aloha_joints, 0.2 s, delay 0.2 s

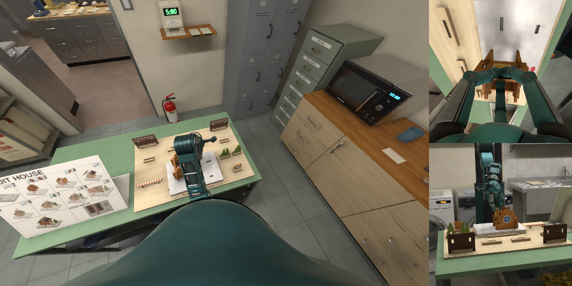R joints -17 15 128 -16 -100 -157, 469 92 152, 10 9 -99, -97 23 -8, 3, tips 0 -8 152, 6 4 152, -13 8 153. Torso joints 693. Base. Camera 103 -1 759, 59 -1 -81, -2 -100 0
[-0.288, 0.269, 2.227, -0.287, -1.749, -2.744, 0.02, 0.000, -0.008, 0.152, 0.006, 0.004, 0.152, -0.013, 0.008, 0.153, 0.693, 0.000, 0.000, 0.000]

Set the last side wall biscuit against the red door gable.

[-0.288, 0.245, 2.209, -0.285, -1.709, -2.732, 0.00, 0.000, 0.000, 0.147, -0.004, -0.002, 0.146, 0.000, 0.000, 0.146, 0.693, 0.000, 0.000, 0.001]
